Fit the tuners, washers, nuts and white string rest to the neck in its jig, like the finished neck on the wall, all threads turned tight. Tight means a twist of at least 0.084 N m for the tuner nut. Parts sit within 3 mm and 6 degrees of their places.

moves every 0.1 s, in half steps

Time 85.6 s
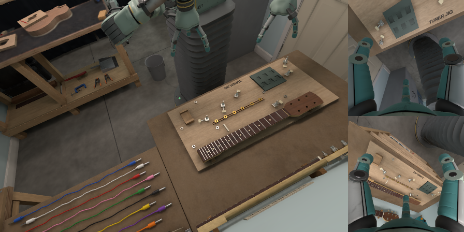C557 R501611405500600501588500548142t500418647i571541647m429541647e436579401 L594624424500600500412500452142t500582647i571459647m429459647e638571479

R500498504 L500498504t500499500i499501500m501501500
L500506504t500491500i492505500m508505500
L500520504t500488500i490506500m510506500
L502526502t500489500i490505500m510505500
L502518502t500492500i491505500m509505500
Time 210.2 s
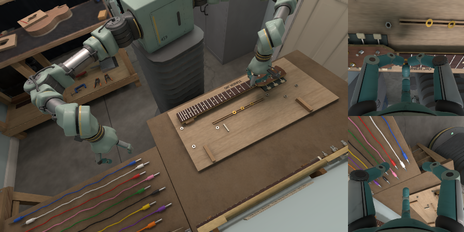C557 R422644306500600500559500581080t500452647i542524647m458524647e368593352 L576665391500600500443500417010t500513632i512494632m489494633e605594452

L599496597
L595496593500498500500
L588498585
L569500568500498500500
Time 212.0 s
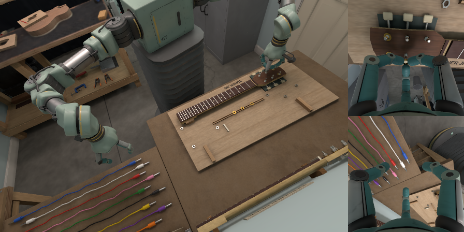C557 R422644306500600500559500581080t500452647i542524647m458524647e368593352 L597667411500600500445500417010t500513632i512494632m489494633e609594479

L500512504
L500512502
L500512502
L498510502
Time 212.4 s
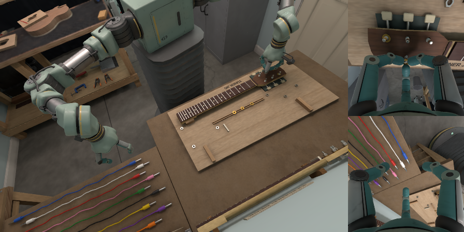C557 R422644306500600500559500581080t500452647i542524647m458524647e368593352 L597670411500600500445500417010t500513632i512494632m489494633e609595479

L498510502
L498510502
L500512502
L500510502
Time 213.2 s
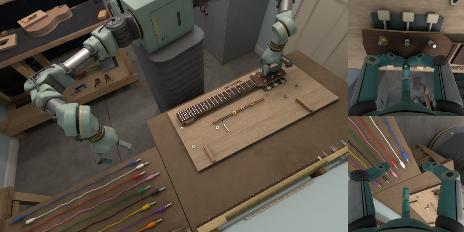C557 R422644306500600500559500581080t500452647i542524647m458524647e368593352 L597674411500600500445500417010t500513632i512494632m489494633e609597478

hold
L500498502t500498499i497502498m502501499
Lt500499500i499500500m501500500
Lt500501500i501499500m499499500
Lt500503500i503498500m497498500
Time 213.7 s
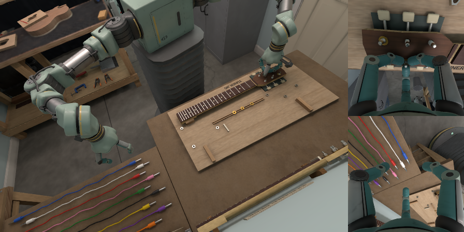C557 R422644306500600500559500581080t500452647i542524647m458524647e368593352 L597674411500600500445500417011t500513632i512493632m489494633e609597478

Lt500504500
Lm497498500
Lm498499500
Lt500501500
L500494502
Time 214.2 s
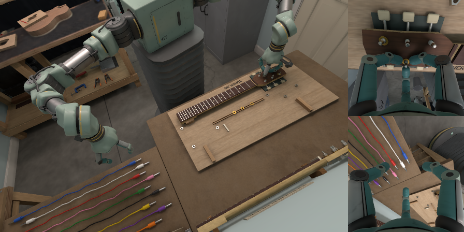C557 R422644306500600500559500581080t500452647i542524647m458524647e368593352 L597674411500600500445500417018t500517632i515492632m486492633e609597478

L500484502
L496470500500498500500
L488456491500492500500
L471454472500482500500
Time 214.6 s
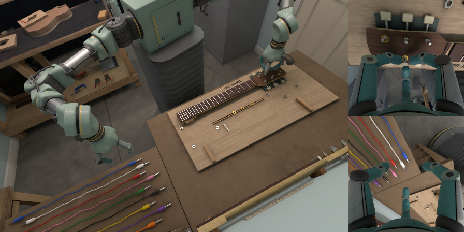C557 R422644306500600500559500581080t500452647i542524647m458524647e368593352 L596669410500600500447500415018t500517632i515492632m485491633e609596478

L445468443500468500500
L422484418500456500500
L409494403500450500500
L405498401500448500500
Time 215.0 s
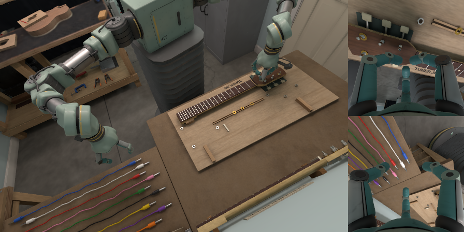C557 R422644306500600500559500581080t500452647i542524647m458524647e368593352 L583666396500600500469500405018t500517632i515492632m485491633e608596464

L405498401500448500500
L405498403498448500500
L405498403498448500500
L405496403498448500500
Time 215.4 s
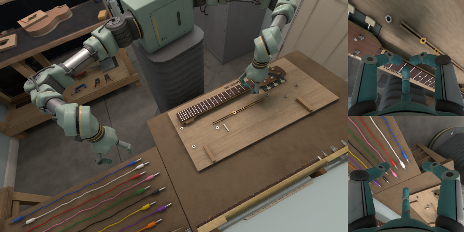C557 R422644306500600500559500581080t500452647i542524647m458524647e368593352 L567666379500600500500500400018t500517632i515492632m485491633e601599443

L407496403500448500500
L409500405500450500500
L415506409500452500500
L428514426498460500500
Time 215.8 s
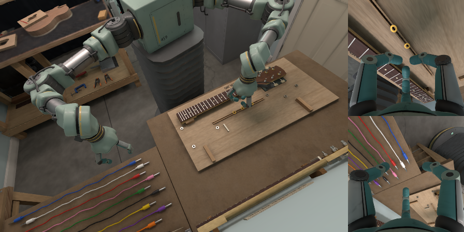C557 R422644306500600500559500581080t500452647i542524647m458524647e368593352 L551667362500600501529501404018t500517632i515492632m485492633e590602424

L450524451498470500500
L475528477498480500500
L492518494
hold
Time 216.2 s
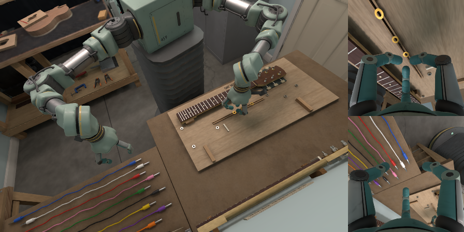C557 R422644306500600500559500581080t500452647i542524647m458524647e368593352 L547671357500600500540500408018t500517632i515492632m485492633e583606418

L500500502
hold
hold
hold
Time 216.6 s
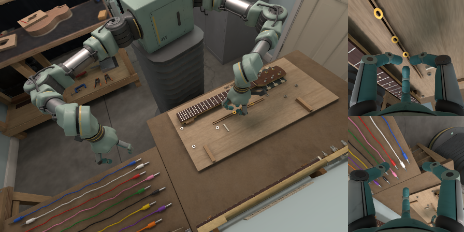C557 R422644306500600500559500581080t500452647i542524647m458524647e368593352 L546671357500600500540500408018t500517632i515492632m485492633e583606417

hold
hold
L500510504
L500522504
L500534504
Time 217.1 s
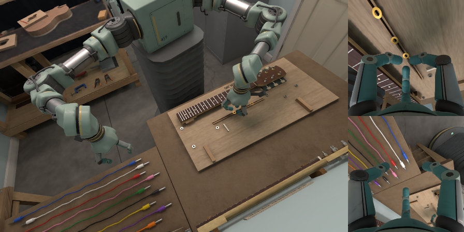C557 R422644306500600500559500581080t500452647i542524647m458524647e368593352 L546673357500600500540500408018t500517632i515492632m485492633e583607417

L500536504
L500532504
L500524504
L500514502
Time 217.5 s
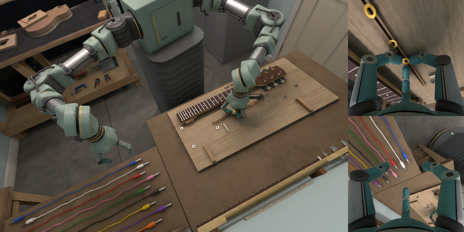C557 R422644306500600500559500581080t500452647i542524647m458524647e368593352 L546679357500600500540500408018t500517632i515492632m485492633e582611418

Lt500496500i497502500m504502500
Lt500495500i496502500
Lm504502500
Lt500496500i496502500m504503500
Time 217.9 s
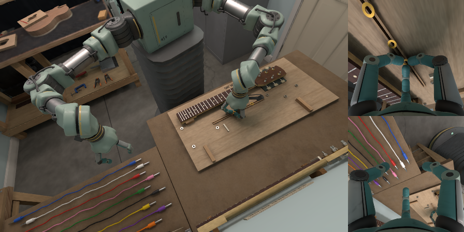C557 R422644306500600500559500581080t500452647i542524647m458524647e368593352 L546679357500600500540500408010t500513632i512493632m489493632e582611418

Lt500498500i498501500m501501500
Lt500499499i497501499m502502499
Lt500498497i495503496m504503496
hold
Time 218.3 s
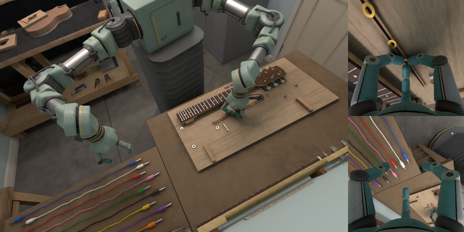C557 R422644306500600500559500581080t500452647i542524647m458524647e368593352 L546679357500600500540500408010t500513632i511494632m489494632e582611418

hold
Li496502497
Lm505502498
hold
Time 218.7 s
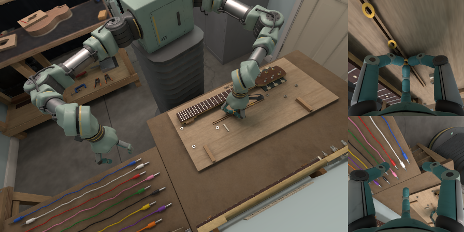C557 R422644306500600500559500581080t500452647i542524647m458524647e368593352 L546679357500600500540500408010t500513632i511494632m489494632e582611418

L502498504
L502492504
L502484504
L506462506
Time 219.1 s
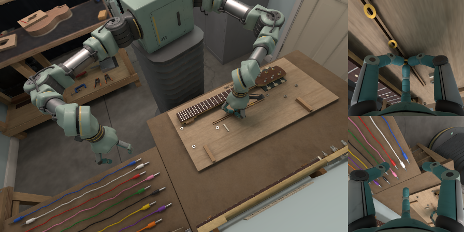C557 R422644306500600500559500581080t500452647i542524647m458524647e368593352 L546678357500600500540500408010t500513632i511494632m489494633e582611418

L513442513
L538430534
L563434555
L588450573
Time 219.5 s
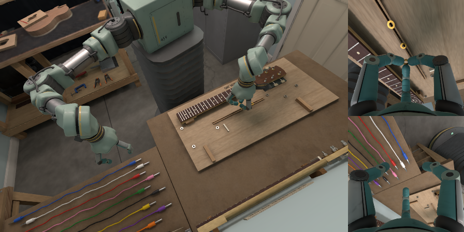C557 R422644306500600500559500581080t500452647i542524647m458524647e368593352 L553668363500600500540500408010t500513632i511494632m489494633e588604422

L600470581
L604484585e561494597
L604492585
L604494585
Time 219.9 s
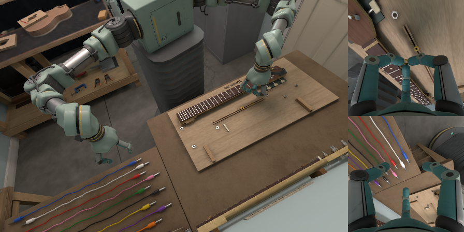C557 R422644306500600500559500581080t500452647i542524647m458524647e368593352 L571665377500600500540500408010t500513632i511494632m489494633e599601439

L604496585
L604496585
L604496585t500497499i497503498m505502496
L600496581
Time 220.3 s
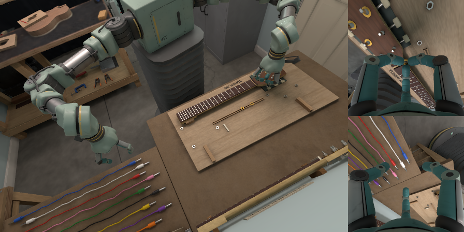C557 R422644306500600500559500581080t500452647i542524647m458524647e368593352 L589665391500600500540500408010t500513632i512494632m489494632e606600457

L592496575
L569500560
L548502543
L525502523
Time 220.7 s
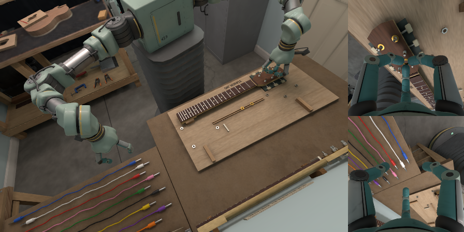C557 R422644306500600500559500581080t500452647i542524647m458524647e368593352 L601665400500600500540500408010t500513633i512494632m489494632e609599470

hold
hold
hold
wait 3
L500500500i495501497
